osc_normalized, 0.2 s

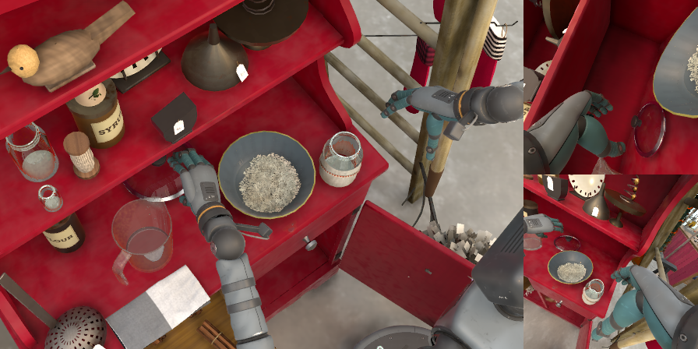R 385 -124 304, 4 23 -97, 100 -10 2, 96, tips 15 -12 123, 21 106 124, 4 107 126, -12 107 122, -28 105 102. L 671 201 146, 69 10 -72, -59 65 -48, 66, tips 15 -6 125, 21 -87 125, 4 -88 125, -13 -88 121, -27 -86 110. Camera 156 559 1446, 29 -33 -90, -71 -70 3

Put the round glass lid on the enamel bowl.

[0.000, 0.000, 0.000, 0.000, 0.000, 0.000, -1.00, 0.000, 0.000, 0.000, 0.000, 0.000, 0.000, 0.000, 0.000, 0.000, 0.000, 0.000, 0.000, 0.000, 0.000, 0.000, 0.172, -0.049, -0.103, 0.297, -0.101, -0.144, -0.38, 0.000, 0.000, 0.000, 0.000, 0.000, 0.000, 0.000, 0.000, 0.000, 0.000, 0.000, 0.000, 0.000, 0.000, 0.000]
